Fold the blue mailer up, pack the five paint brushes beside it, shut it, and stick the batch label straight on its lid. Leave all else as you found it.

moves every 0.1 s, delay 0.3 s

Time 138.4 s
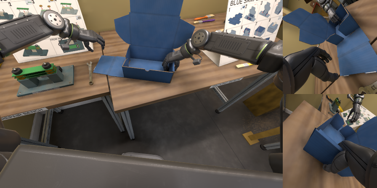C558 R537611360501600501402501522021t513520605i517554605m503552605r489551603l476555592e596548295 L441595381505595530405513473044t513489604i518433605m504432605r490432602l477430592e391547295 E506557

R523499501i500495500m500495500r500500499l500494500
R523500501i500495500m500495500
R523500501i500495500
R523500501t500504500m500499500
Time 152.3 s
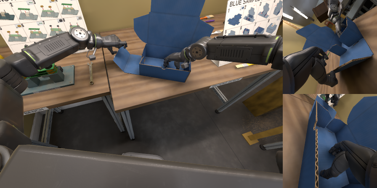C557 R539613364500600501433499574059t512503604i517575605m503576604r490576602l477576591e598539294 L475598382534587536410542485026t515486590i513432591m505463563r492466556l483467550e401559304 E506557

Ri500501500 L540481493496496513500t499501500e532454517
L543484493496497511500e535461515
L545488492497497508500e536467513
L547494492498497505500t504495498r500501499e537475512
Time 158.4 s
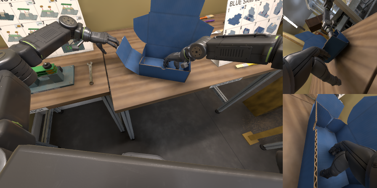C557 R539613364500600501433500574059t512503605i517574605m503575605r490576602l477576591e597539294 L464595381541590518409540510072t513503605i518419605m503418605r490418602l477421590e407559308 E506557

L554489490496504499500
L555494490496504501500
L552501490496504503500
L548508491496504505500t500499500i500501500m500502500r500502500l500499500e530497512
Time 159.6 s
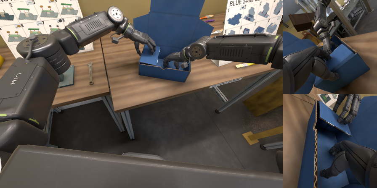C557 R539613364500600501433500574059t512503605i517574605m503575605r490576602l477576591e597539294 L505596373519598500404519519044t513486605i518431606m503428605r490424602l477422591e436553319 E506557

Li500492499
Lt500501500
L499501500t500497500i500501500
Lt500496500i500504500
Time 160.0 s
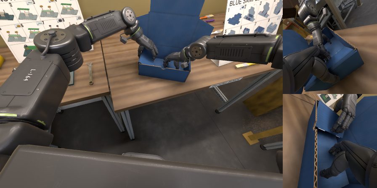C557 R538613364500600501433500574059t513503605i518575605m504576605r490576602l477576591e597539294 L506602373501600499402501521061t513498604i518424605m503425605r490424602l477422591e443552320 E506557

Lt500498500i500503501r500501500
L500502500t500494500i500507500r500505500l500505501
L500504501t500494500i500507500
L499506502t500494500i500501500r500505500l500505500
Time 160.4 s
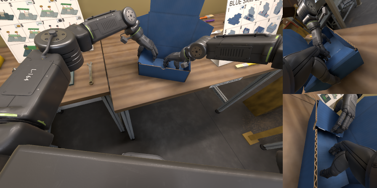C557 R539613364500600501433500574059t513503605i517575605m503576605r490576602l477576591e597539294 L506602373500600500402500521063t513499604i518422605m503424605r490424602l477422591e443552320 E506557

L499507502t500491501i500503501m500502500l500502500
L499506502t500491501i500503501m500503500
L499506502t500491500i500507500m500504500l500501500
L499506502t500491500r500501500
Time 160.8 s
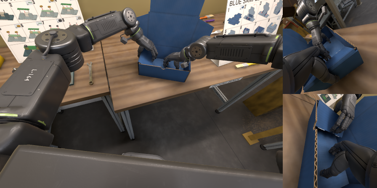C557 R539613364500600501433500574059t513503605i517575605m503576605r490576602l477576591e597539294 L506603373500600500402500521057t513495604i518427605m503424605r490429602l477428592e443553320 E506557

L498506502t500490499i500507500m500504500r500502500l500502500
L498506501t500488498i499507499m500504499l500503500
L498506501t500487498i499508499m500505499l500504500
L498506501t501486498i499509499m500505500r500502500l500504500
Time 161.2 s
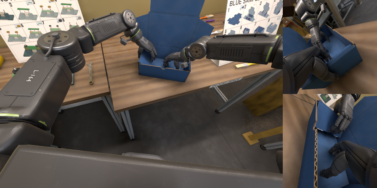C557 R539613364500600501433500574059t512503605i517575605m503575605r490576602l477576591e597539294 L505605374500600500402500521048t513489605i518430605m503428605r490430602l477430592e444554320 E506557

L498506501t501486498i500509499m500505500l500504500
L497505501t501485497i500509499m500505500r500502500l500504500
L498503501t501484496i500509499m500506499r500502500l500504500
L498502501t501483496i500509499m500505499r500503500l500504500
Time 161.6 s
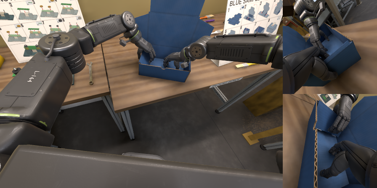C557 R539613364500600501433500574059t512503605i517575605m503575605r490576602l477576591e597539294 L504607374500600500402500521037t513484604i517435605m503433605r490432602l477434592e444555320 E506557

L499501500t501483495i500509498m500505499l500504500
L499501500t501483495i500508498m500504499r500503500l500504500
L499501500t501482495i500509498m500505500r500503500l500504500
L499501500t502483495i500510498m500504500r500503500
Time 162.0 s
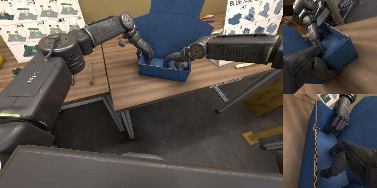C557 R539613364500600501433500574059t512503605i517574605m503575605r490576602l477576591e597539294 L503608375500600500402500520022t513476603i517444604m504440604r490435602l477439592e443555320 E506557

L499501500t502482494i500512497m500505500r500503499l500502500
Lt502481493i500514496m500506499r500503499l500503500
L499502500t502480492i499514495m500507498r500503500l500503500
L499502500t502479492i499515495m500507498r500502500l500503500
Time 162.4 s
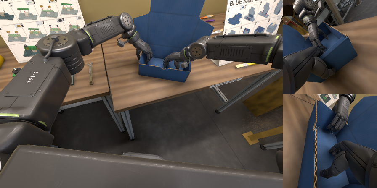C557 R539613364500600501433500574059t512503605i517574605m503575605r490576602l477576591e597539294 L502608375500600500402500520015t513472603i518445605m503444604r490438602l477443592e442555320 E506557

L499502501t502478491i499515494m500507497r500502500
L499502501t503478491i500517494m500508497r500503500l500502500
Lt503477489i500518493m501509496
hold
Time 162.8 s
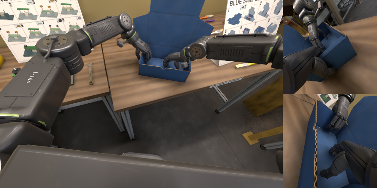C557 R539613364500600501433500574059t512503605i517575605m503575605r490576602l477576591e597539294 L501608375500600500402500521011t513469602i517446605m503445604r490441602l477446592e442556320 E506557

Lt503476488i498519492m501510496r500503499l501503499
L501503500
L501506500
L502509500
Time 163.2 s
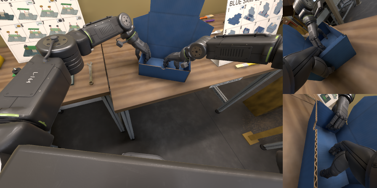C557 R539613364500600501433500574059t512503605i517575605m503575605r490576602l477576591e597539294 L501609375500600500402500521008t513467602i519447605m504447604r490444602l477447592e442556320 E506557

L502511500
L502511500
hold
Lt504475488r500501500
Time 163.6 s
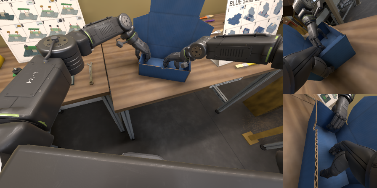C557 R539613364500600501433500574059t512503605i517575605m503575605r490576602l477576591e597539295 L501609375500600500402500521004t512467602i514451603m504450603r490446601l477449591e442557320 E506557

Lt505473485i503513495m500504499
hold
hold
L502511500t504476488i500512496m500504499r500501500
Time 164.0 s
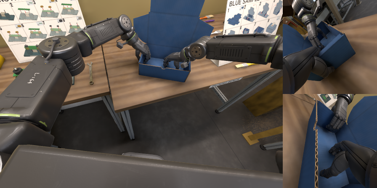C557 R539613364500600501433500574059t512503605i517575605m503576605r490576602l477576591e597539295 L501610375500600500402500521004t512467602i515452603m504451602r490447601l477449591e442557320 E506557

L502513500t503481491i500509497m500502500r500500501l499499500
L502516500t502484494i500508498
L502516500t502487495i500506498m500501500
L501518500t501488495r500501500
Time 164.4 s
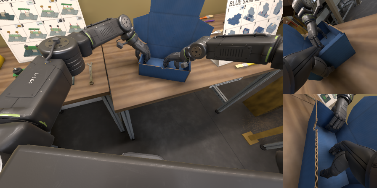C557 R539613364500600501433500574059t512503605i517575605m503576605r490576602l477576591e597539295 L501611376500600500402500520004t513467602i517451604m504450603r490448601l477449591e443557320 E506557

L501519500t501488496i499504499
Lt501489496m500499500l501499501
L500517500t501489496i499503499
Lt501489496
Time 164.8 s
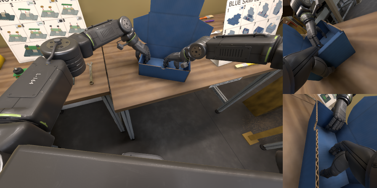C557 R539613365501600501433500574059t512504605i517576605m503576605r490576602l477576591e597539296 L501612376500600502402500521005t513469603i518451604m504450604r490448601l476449591e443558321 E506557

Ll501501500
Lt501490497
hold
Li500502499l501501500
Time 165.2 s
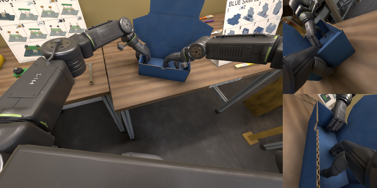C557 R539613365501600501433500574059t512504605i517576605m503577605r490576602l477576591e597539296 L501612376500600502402500521006t513469603i517451604m504449604r490448601l476448592e443558321 E506557

hold
hold
L500512500t501493497e503502499
L501509499t500498499i500501500l501500500
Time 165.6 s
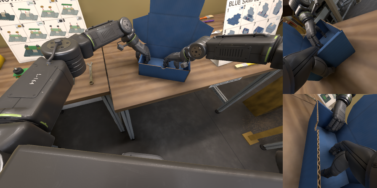C557 R539613365501600501433500574059t512504605i517576605m503577605r490576602l477576591e597539296 L501612376500600502402500521007t513469603i517451604m504449604r490448601l476449592e443558321 E506557

L501506499t500501500i500499500m500499500r500499500l500499500
L501503500t500501500i500498500m500498500r500498500l500498500
L502500500t500501500i500497500m500497500r500497500l500497500
L502496500t500499500i500499500m500499500r500499500l501499500
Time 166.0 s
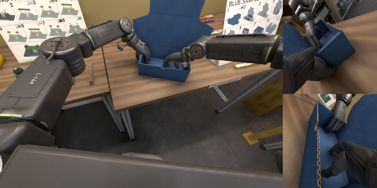C557 R539613364500600501433500574059t512504605i517575605m503576605r490576602l477576591e597539295 L501612376500600502402500521008t513470603i517451604m504449604r490448601l476450592e443558321 E506557

L502489499t500503500i500497500m500496500r500496500l501496500
L502479499t500512500i500490501m500490501r500491500l500488500
L501464499t500519500i500485501m500486501r500487501l500484500
L500452500500499500500m500490501l501488500
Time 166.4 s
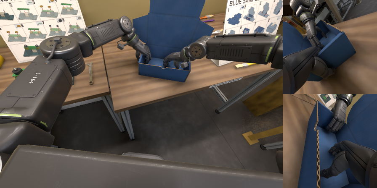C557 R539613364500600501433500574059t512503605i518575605m503575605r490576602l477576591e597539294 L501611375500600500402500521012t513473604i517449604m504447604r490446601l476447592e443557320 E506557

L499445499500497499500t500508501i500492501m500494501l501493500e491470500
L499443498499493498500t500501501e487469498
L497446496496483495500e475470495
L495449494494473493500
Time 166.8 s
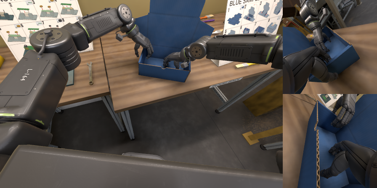C557 R539613364500600501432500574059t513503605i518575605m503575605r490576602l477576591e597539294 L501596375500600500402500519044t513490604i517434605m504433605r490433602l476432592e440549320 E506557

L493452493493466491500
L493452493493464490500
L495453494493464489500
L497453497493464489500t500502500i501498500m500498500r499497500l501498500
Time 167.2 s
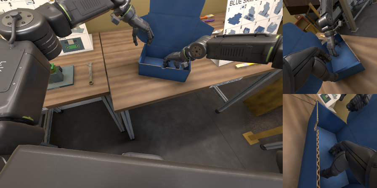C557 R539612364500600501432500574059t512503605i518575605m503575605r490576602l477576591e597539294 L500577373507600497401507492044t513489605i517432606m504432605r490433602l476430592e429538317 E506557

L502451501491465487500t500508500i501492500m500492500r499491500l501495500e482468484
L506447505489466485500l501495499
L512443511488468483500
L517442516487469481500l500497499
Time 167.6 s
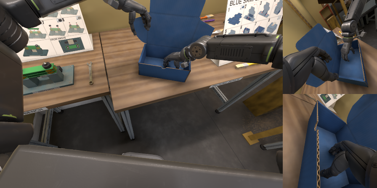C557 R539613364500600501433500574059t512503605i518575605m503575605r490576602l477576591e597539294 L499560372522597495415517450049t513491605i518430606m504430605r489429603l477428592e418529311 E506557

L521443520487469480500
L524448524488469481500e526471496
L526466534489470485500e538476501
L526485542491473489500e547486506
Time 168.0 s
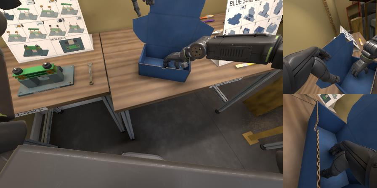C557 R539613364500600501433500574059t512503605i518575605m503575605r490576602l477576591e597539294 L505540376545589493444522420060t513497605i518425606m504425605r489424602l477423591e420519309 E506557

L520498535495481494500
hold
L504502507
hold
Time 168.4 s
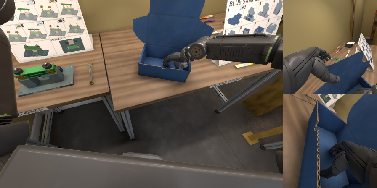C557 R539613364500600501433500574059t512503605i518575605m503575605r490576602l477576591e597539294 L512531387558581499473518405060t513497605i518425606m504424605r489424602l477423591e430513309 E506557

hold
hold
Li500499500
Lt500503500i500496500m500498500r500506499l500501500
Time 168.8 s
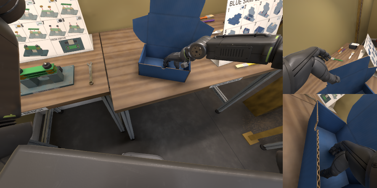C557 R539613364500600501433500574059t512503605i518575605m503575605r490576602l477576591e597539294 L514532390559581502479518404060t513497605i518425606m504424605r489424602l477423591e436513310 E506557

Lt500508500i501492500m500493500r501524492l502516502
Lt500511499i501491500m501489500r502540472l505537493
Lt500510499i502491499m502488500r502535460l506543471
Li501494499r501518463l503527461
Lt500503499r501504479l501509469
Ll499498486
